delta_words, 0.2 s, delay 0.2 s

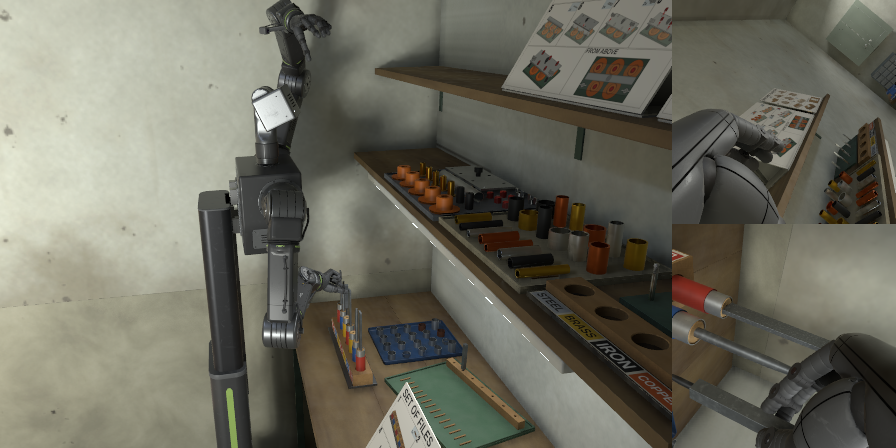R 12 800 1699, 88 45 15, -17 0 99, 6, tips 13 27 104, 21 46 106, 8 45 105, -8 36 47, -18 35 43. L -57 28 1518, 40 80 -46, -34 59 73, 81, tips 13 10 103, 18 -89 104, 3 -90 105, -11 -90 102, -24 -88 86. Base. Camera 1816, -1 32 95, 100 2 0

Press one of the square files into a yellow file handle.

R down 11 close 6t500517494i498494498m496488493r500500500l500500500 L right 0 tipaway 0 B500500500
